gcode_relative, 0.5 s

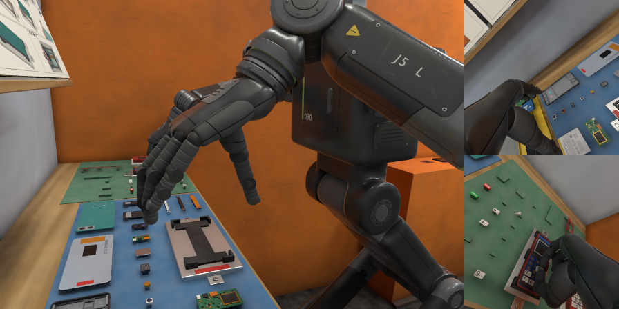R 415 -421 47, -9 -13 -99, 100 -4 -8, 0, tips 18 36 106, 19 56 108, 6 45 63, -10 43 56, -22 41 51. L 431 318 187, 0 0 -100, -100 0 0, 96, tips 15 12 123, 21 -106 124, 4 -106 125, -13 -107 122, -28 -104 102. Base. Camera 503 635 316, -30 -93 -23, -95 30 3

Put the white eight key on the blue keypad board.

T1 G91 G1 X-5.2 Y-6.5 Z-10.6 A-0.7 B0.6 C-0.5 S0.0
